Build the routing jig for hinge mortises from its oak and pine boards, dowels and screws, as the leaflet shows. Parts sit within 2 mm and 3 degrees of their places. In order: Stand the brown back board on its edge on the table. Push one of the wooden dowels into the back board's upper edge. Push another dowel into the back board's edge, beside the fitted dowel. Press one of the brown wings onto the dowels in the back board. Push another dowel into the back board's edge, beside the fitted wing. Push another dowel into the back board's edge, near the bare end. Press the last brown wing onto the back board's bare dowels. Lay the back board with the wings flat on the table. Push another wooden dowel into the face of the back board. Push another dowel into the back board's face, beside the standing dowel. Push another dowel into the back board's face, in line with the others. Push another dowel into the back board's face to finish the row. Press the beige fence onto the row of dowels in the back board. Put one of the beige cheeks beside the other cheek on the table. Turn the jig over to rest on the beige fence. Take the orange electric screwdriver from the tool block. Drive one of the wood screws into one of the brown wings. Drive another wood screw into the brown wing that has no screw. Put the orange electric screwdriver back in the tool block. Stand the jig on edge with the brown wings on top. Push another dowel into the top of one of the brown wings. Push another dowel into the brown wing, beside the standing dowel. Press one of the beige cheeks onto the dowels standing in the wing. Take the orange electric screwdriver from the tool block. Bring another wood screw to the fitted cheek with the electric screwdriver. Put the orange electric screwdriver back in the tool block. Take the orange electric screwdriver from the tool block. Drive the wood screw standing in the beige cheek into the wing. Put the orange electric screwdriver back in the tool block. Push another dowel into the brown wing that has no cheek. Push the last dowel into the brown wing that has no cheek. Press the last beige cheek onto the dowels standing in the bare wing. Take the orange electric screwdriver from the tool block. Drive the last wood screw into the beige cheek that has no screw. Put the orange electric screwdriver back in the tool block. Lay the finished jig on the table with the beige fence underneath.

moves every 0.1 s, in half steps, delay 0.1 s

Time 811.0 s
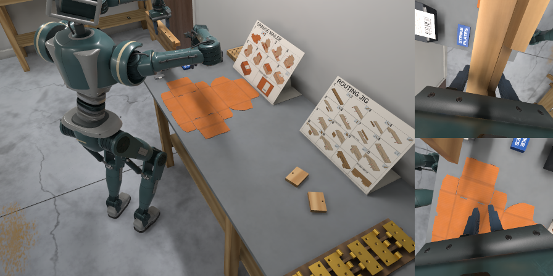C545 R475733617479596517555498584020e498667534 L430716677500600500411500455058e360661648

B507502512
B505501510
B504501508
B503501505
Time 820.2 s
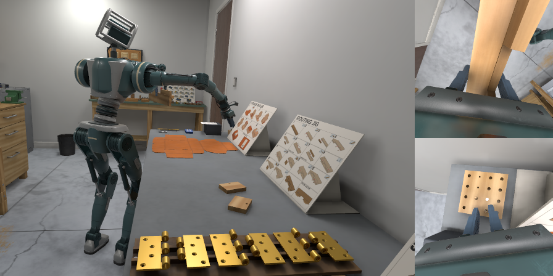C512 R550582730544587523548500412020e490506658 L407543803500600501415500447058e341488767

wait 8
R499514498502502499500
R499530498
R499538498
R500532500
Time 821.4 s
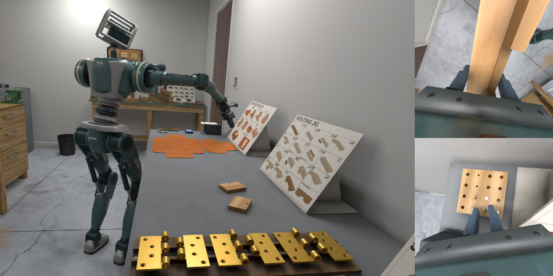C512 R549585730544586524547500412020e490506658 L407543803500600501415500447058e341488767

R500518500
hold
hold
R500498500500500500480
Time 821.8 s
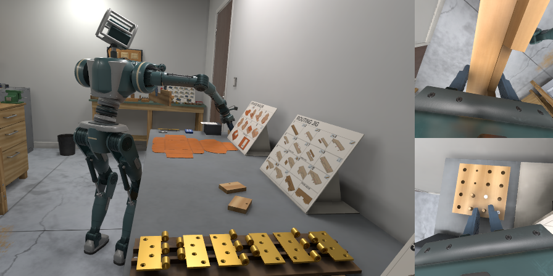C512 R550589730544586524547500412020e490508660 L407543803500600501415500447058e341488767

hold
hold
hold
hold
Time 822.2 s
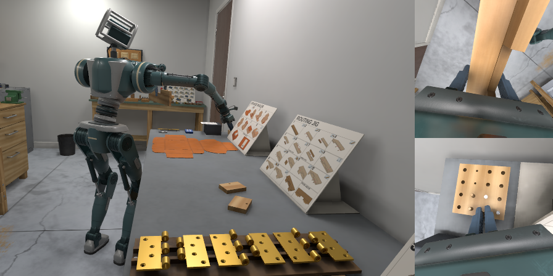C512 R550589730544587523547500412006e490508660 L407543803500600501415500447058e341488767

R497500499
hold
hold
hold
hold
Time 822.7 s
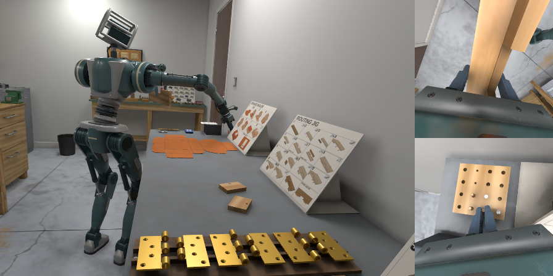C512 R549589730544586524547500412006e490508660 L407543803500600501415500447058e341488767

R500474500
R500446500
R500420500
R501406497
